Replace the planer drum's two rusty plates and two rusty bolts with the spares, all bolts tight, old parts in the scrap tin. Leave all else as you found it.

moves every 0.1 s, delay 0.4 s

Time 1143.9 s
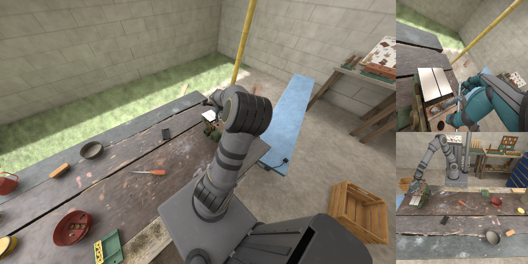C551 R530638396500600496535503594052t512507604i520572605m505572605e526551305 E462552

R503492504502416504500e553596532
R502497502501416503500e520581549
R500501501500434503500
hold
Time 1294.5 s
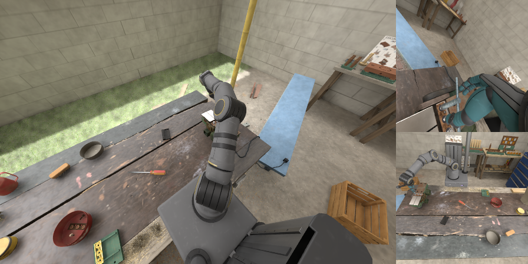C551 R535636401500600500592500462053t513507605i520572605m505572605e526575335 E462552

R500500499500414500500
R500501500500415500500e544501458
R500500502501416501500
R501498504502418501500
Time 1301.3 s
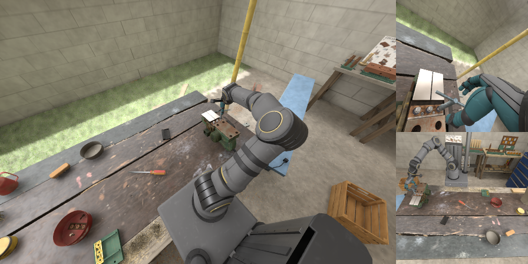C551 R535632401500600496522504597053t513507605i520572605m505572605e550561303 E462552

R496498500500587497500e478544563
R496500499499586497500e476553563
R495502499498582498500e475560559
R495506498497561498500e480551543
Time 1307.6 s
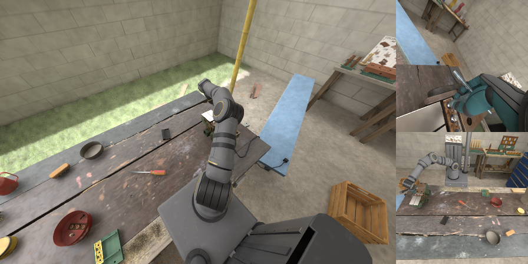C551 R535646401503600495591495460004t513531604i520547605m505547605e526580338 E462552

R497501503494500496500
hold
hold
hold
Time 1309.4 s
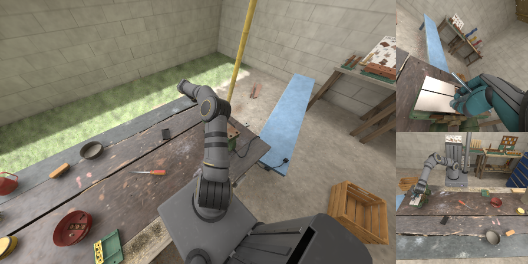C551 R511640406514599493599487510003t513530604i520546605m505546605e514576337 E462552

R443562505500464505500e489523514
R445566504500465505500e488529516
R450565504499468504500
R456560503500472504500
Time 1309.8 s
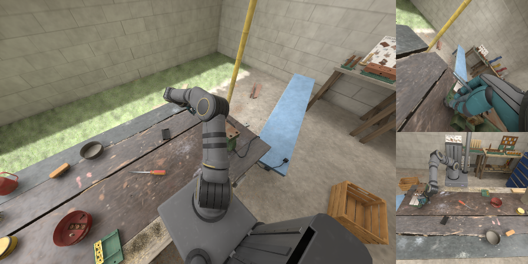C551 R489646408511599501583490555003t513531604i520546605m505546605e511573335 E462552

R469552502500480503500
R481542501500488502500
R491529501
hold
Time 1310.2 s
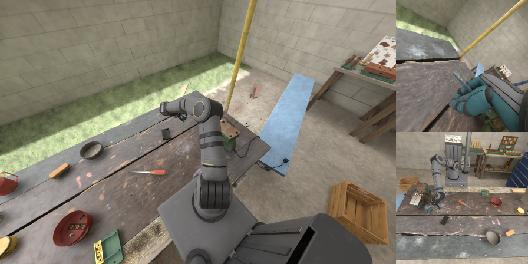C551 R472664409506600504558494582003t513531604i520546605m505546605e508581339 E462552

hold
hold
hold
hold
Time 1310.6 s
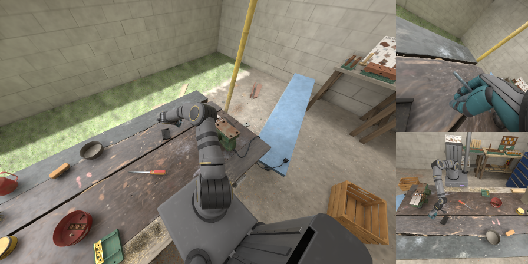C551 R463678409503600504543495590003t513531604i520546605m505546605e504588342 E462552

hold
hold
R501499500
hold
hold
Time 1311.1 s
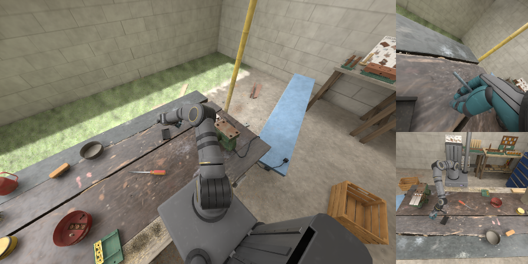C551 R463680409502600504542495590003t513531604i520546605m505546605e504589342 E462552

R501500500
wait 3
R500501501500503498500t500509497
R500503502499505497500
R500505502499506496500
R500506501
R500505500
R500503500
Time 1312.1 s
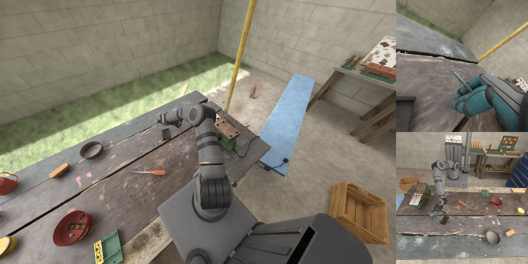C551 R463681410503600504543495590003t512531604i520546605m505546605e504590343 E462552

hold
hold
hold
hold
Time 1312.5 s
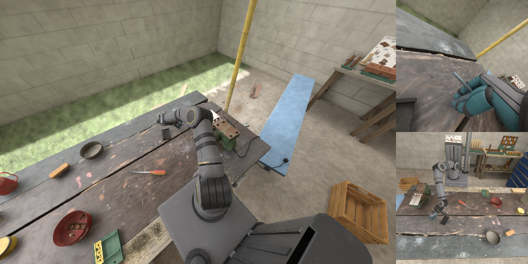C551 R464682410506600503547494588002t512531604i520546605m505546605e501592343 E462552

Rt501507498i499495499m500497499
Rt500502499i500498499m500499499
Rt500499500i500501500m500501500
Rt500499500i500502500m500502500
Rt500498500i500502500m500502500
Rt500498500i500503500m500503500
Rt500494500i500507500m500507500
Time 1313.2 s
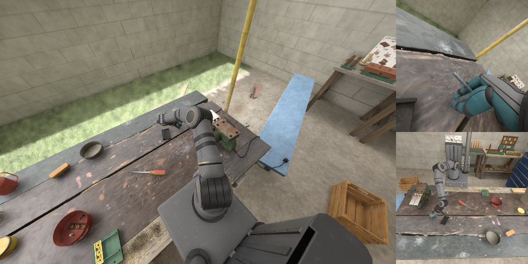C551 R464682410506600503547494588003t512530604i520546606m505546605e501593343 E462552

Rt501495500i499507500m500507500
hold
hold
Ri500501500
hold
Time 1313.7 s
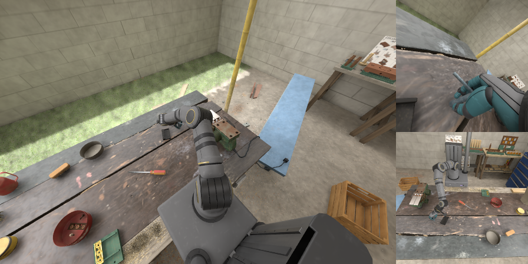C551 R463683410506600503547494588010t512527604i521550606m505550605e501593343 E462552

hold
R500490500499501501500
R501479500499500502500
R501466500498500504500e514480496
R501459501498500504500e516477494
R501460501498500504500
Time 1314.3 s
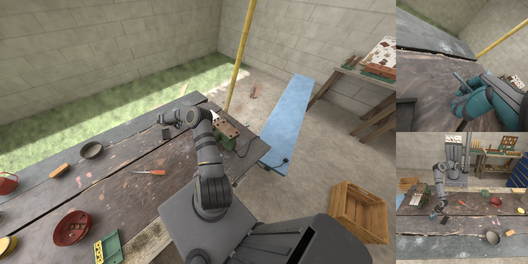C551 R463683410506600503547494588019t513523604i520555606m505556605e501593343 E462552

R501466501498500503500
R500478500
hold
R500495500499500501500
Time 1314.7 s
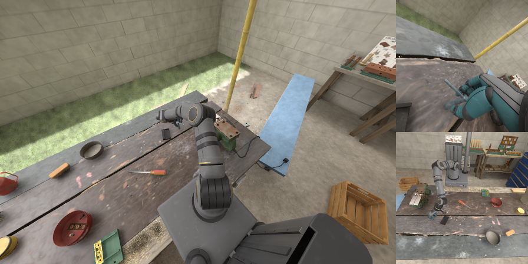C551 R463675410503600502547497588019t513523604i520555606m505556605e504588342 E462552

hold
hold
hold
hold
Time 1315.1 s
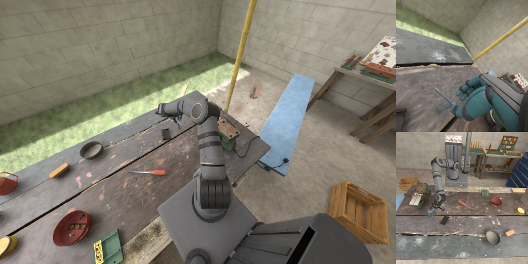C551 R463667410501600500547500588019t513523604i520555606m505556605e506583341 E462552

Rt500496501i500505501m500497498
Rt500486502i498516502m499487488
Rt500475501i496527500m500482474
Rt500471499i496528498m500484466
Rt500477497i495520496m501493470
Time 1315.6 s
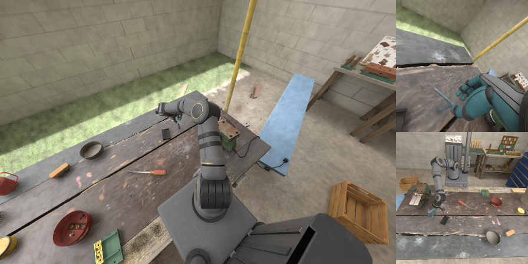C551 R463666410500600500547500588019t513523604i520555606m505556605e507583340 E462552

Ri496510497m501498484
Rm500499494
Rm500500496
Rt500502501i499498501
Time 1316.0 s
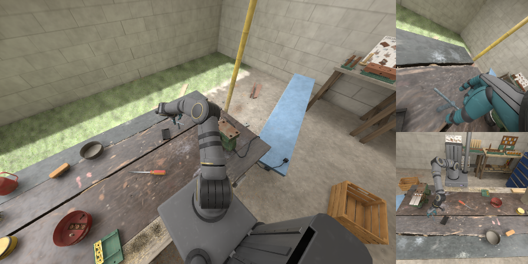C551 R463666410500600500547500588043t513502606i517579607m504538581e507583340 E462552

R508494498500498500500t500509500i499490499
R520486495499495500500t501513496i500486495
R537474491498490500500t500512494
R552463487496486499500i501491488e547459474
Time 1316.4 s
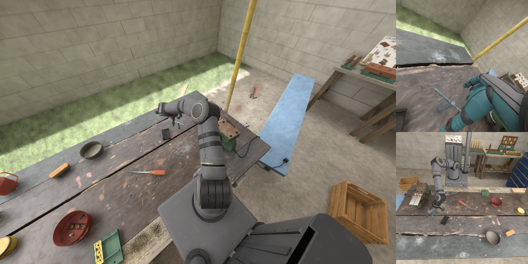C551 R463666410500600500547500588060t512489603i513589604m505536565e507583340 E462552

R564456484495483499500t501502494i501490491e554455464
R571453482495482499500t496496492i500490493e555455455
R577458481495481498500i501490498e552461450
R581469480495480498500t499498488i501490500
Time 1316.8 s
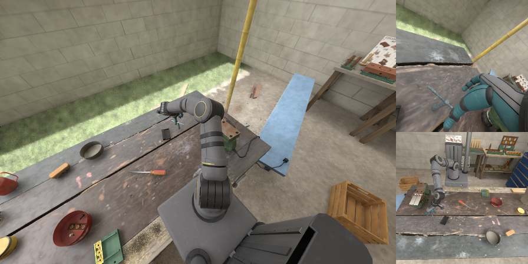C551 R468663409500600499544501590041t512502602i513575601m505536562e511579339 E462552

R584482479494480497500t500506492i501490500
R583492479494481497500t501511495i501495500
R574498481495484498500t500510497i500496500e539496465
R561501485496487498500t500508499e534502473
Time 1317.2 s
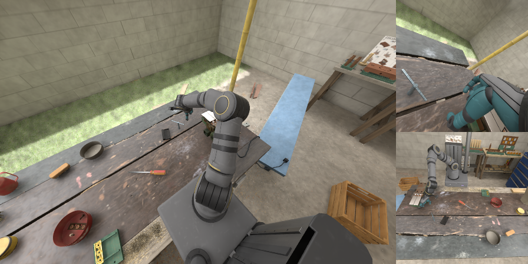C551 R488650404501600495527505596030t513507599i513564592m505536562e527566327 E462552

R542502490497491499500t501509499
R525502494t500499499i500497499
Rt500499500i500500499
Rt500502500
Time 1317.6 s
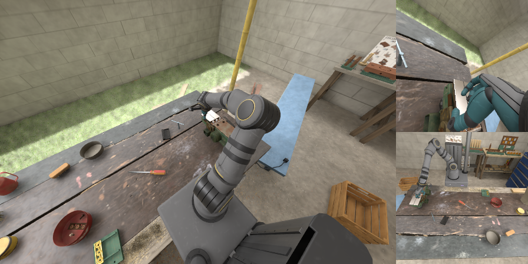C551 R512646398506599490508509599018t514515591i515556592m505536562e540560314 E462552

Rt501503500i500501500
Rt501505500
Rt500501499i500498500
Rt500503499i500496499m500500499
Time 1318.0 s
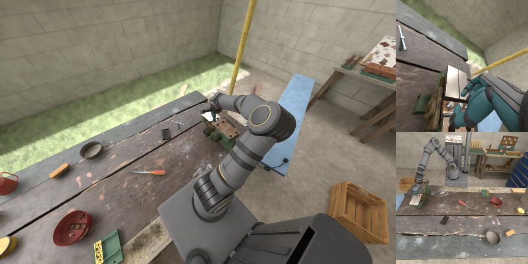C551 R523646396508599488500512599013t514519590i515553591m505536562e546561309 E462552

Rt500500499i500499500m500500501
R498500501t500503499i500498499m500500499
Rt500501501i499502501m500500501
Ri500502501
hold
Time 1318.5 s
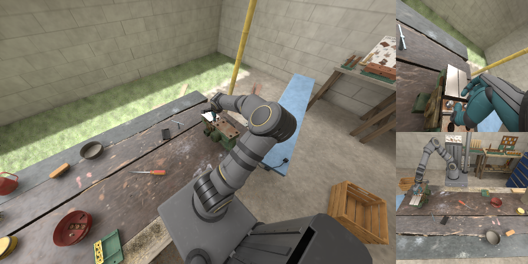C551 R524646396508599488500512599008t514524590i515552591m505536561e546561309 E462552

Ri500501500
hold
hold
hold
